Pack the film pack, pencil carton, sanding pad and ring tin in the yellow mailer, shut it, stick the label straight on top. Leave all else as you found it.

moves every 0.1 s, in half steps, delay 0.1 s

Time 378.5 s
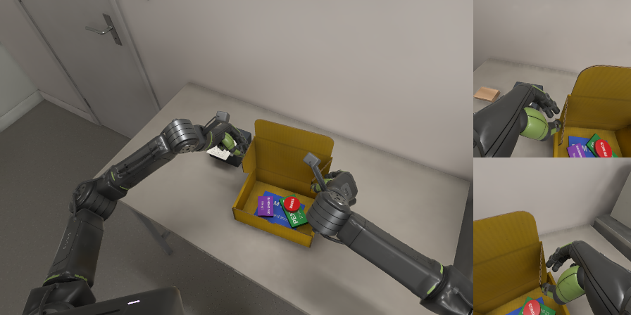C553 R543669357469579552589505545032t514522624i524569625m506569626r490540565l479539559e589643268 L492669386557581485495485401009t515465624i524441626m506441625r490460566l478460559e397660344

R504498505501478502500t501497500
R504498505501482502500t502499500
R504498505500486500500t501498500
R504498505500486500500t501505499i499498499m500498499 Lt501502500
R502498506501488502500t501507499r500500497l500500497
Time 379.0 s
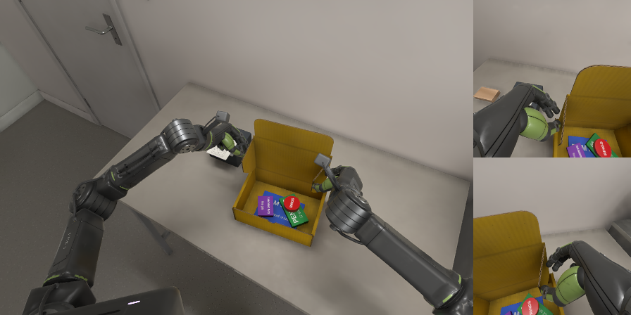C553 R544669359460579546580506559033t515521624i524568625m506569625r490540566l479539559e591644263 L492669386557580485495485401009t515465624i524441626m506441625r490460566l478460559e397660344

Rm500498499
Ri500499500r500500497
Rr500500497l501501498 Lt501501501
hold
Rr499501498l500501498
Rt500499501l500500499
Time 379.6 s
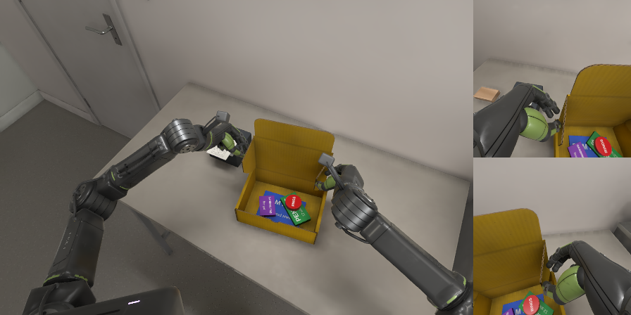C553 R544669359458579545579506561025t515527624i523567625m506567624r490541560l479540554e591644262 L492669386557580485495485401010t515466624i524441626m506441625r490460566l478460559e398660344

R497496497
Rr500501500
Ri500501500m500501500l500500501
Rr500500501
Rt501498500r500500502
Rm500501501l501499502 Lt501505500i500497500m500497500
R497498499502498499500t501497501i500501501r500500502 L497498499501494497500t501518500i500485500m500485501
R497498499502496499500l501499502 L496500500502486495500t501521499m500486500
R499498498500494500500r500500502 L496498501503486497500t501518499
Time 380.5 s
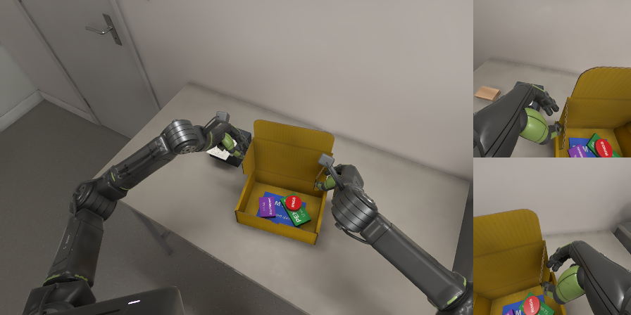C553 R544669359458578545578506562027t515526624i523568625m506569625r490541563l479539557e591644261 L492670386559580488500485401035t514479624i524429626m506429626r490460566l478460559e397661344

R499498498500492500500t500498500l500500501 L498498501503490501500t502511499
R501498497500492500500 L499496503505494502500m500499500
R501498497500490500500l500500501 L500496504508498503500t503502500
R499498498500488500500 L500496504508500503500t503499500
R500498500497488499500r500499501 L500498504505502502500t503497501
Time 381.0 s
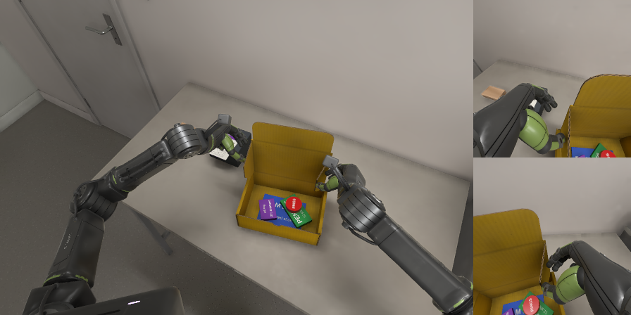C553 R545669359454579541572506569029t515525624i523569626m506569625r490541564l479539558e592644259 L492669388558581495505491401047t514488623i524426626m506426625r490460566l478460559e398660344

R504498499497486499500 L502498506505506502500t503496501
R504496499499484498500 L504498505505510502500t503496501
R506496500499484498500i501500499m500501500r500500501l500500501 L508498503504516500500t502496501
R504496500497482497500 L511498500503522501500
R504494500496482495500 L513498499503528501500t501498500
